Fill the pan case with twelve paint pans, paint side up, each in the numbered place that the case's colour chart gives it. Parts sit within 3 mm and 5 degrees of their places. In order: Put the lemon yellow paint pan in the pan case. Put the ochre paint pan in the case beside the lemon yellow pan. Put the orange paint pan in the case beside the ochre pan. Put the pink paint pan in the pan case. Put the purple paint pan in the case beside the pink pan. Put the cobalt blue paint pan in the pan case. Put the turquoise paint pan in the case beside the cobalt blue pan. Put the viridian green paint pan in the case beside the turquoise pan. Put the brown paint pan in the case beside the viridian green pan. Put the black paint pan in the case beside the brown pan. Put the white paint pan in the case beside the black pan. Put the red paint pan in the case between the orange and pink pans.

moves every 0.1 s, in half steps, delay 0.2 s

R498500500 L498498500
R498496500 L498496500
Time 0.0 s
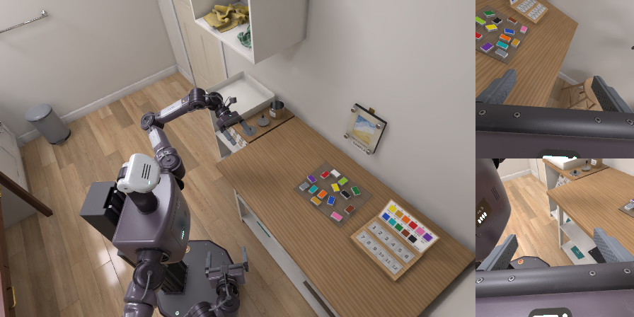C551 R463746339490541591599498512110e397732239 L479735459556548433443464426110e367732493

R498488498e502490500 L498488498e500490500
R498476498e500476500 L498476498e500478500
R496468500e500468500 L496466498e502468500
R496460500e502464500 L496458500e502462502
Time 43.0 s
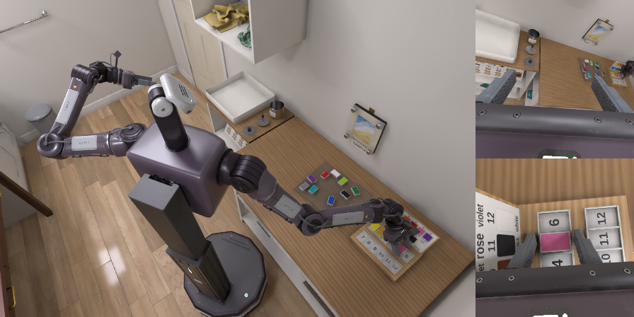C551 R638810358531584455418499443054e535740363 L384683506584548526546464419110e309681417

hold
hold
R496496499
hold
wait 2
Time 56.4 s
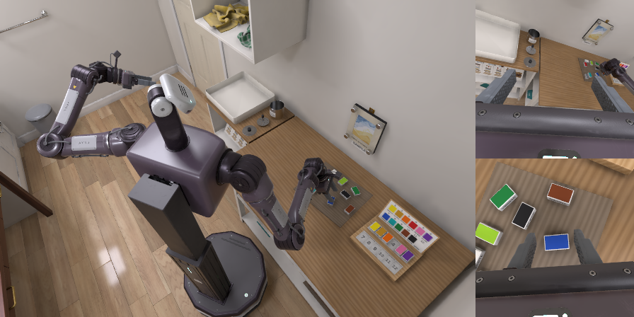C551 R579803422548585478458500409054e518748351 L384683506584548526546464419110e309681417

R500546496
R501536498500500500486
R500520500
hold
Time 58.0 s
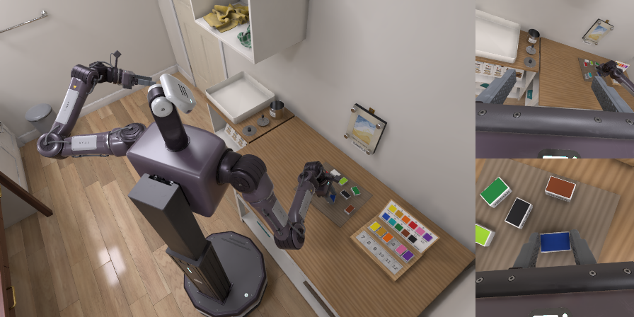C551 R580806420547585477457500410044e518748350 L384683506584548526546464419110e309681417

R541468415500526500500
R549482401500528500500
R553492396500528500500
R553498396500530500500
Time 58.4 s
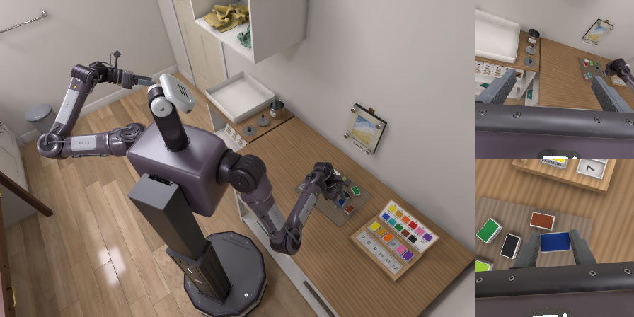C551 R588798404542585470442500419044e513749347 L384683506584548526545464419110e309681417

R551502397498530499500
R547506407498528499500
R540510419500526500500
R526512444501520498500
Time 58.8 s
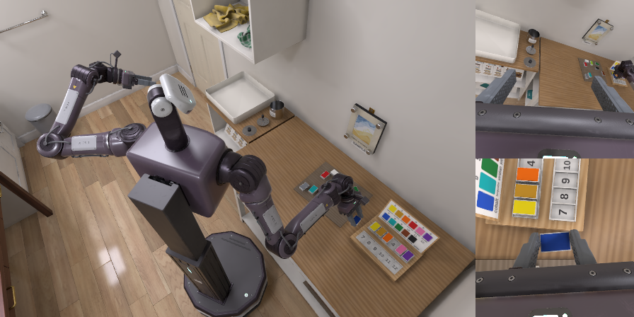C551 R600799382534585461425500434044e511749346 L384683506584548526546464419110e309681417

R515512467499514497500
R508508484
hold
hold
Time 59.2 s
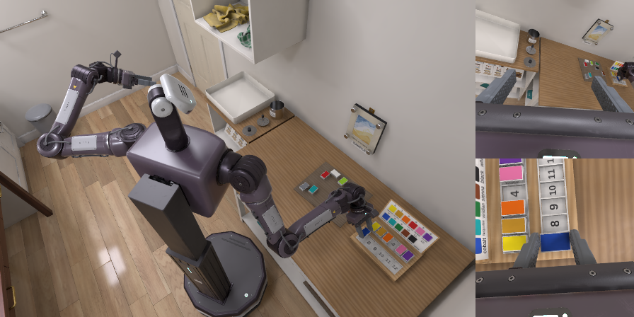C551 R604802374530585457418500443044e512749347 L384683506584548526546464419110e309681417

R498498499
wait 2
R499514497
R499526497
R498528499
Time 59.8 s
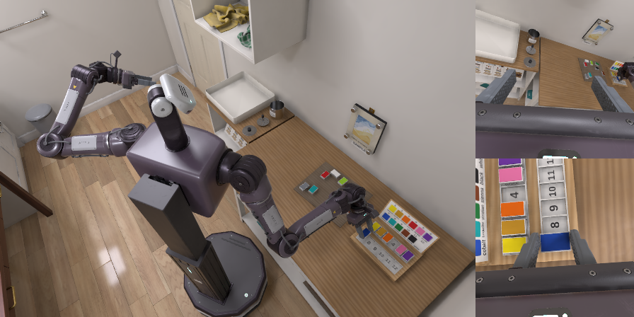C551 R604802374530585457418500442044e512749347 L384683506584548526546464419110e309681417

R500522500
R501518498
R501514498502500501510
R499510497
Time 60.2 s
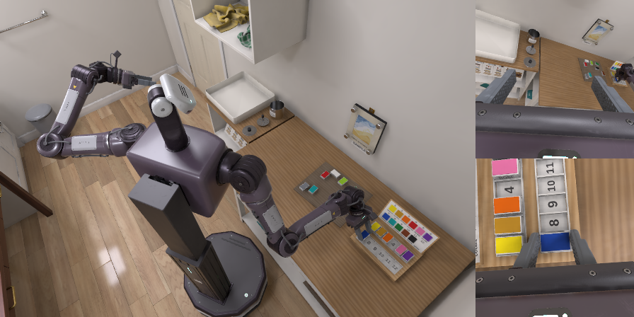C551 R604808374530585457418500442044e512750348 L384683506584548526546464419110e309681417

R499504497500500500500
R498500499
hold
hold
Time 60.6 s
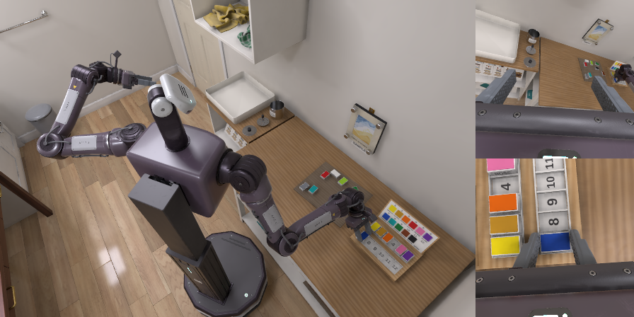C551 R604810373530585457418500442051e512750348 L384683506584548526546464419110e309681417

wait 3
R501484498
R498468499
R491460512
R481462527500498500500
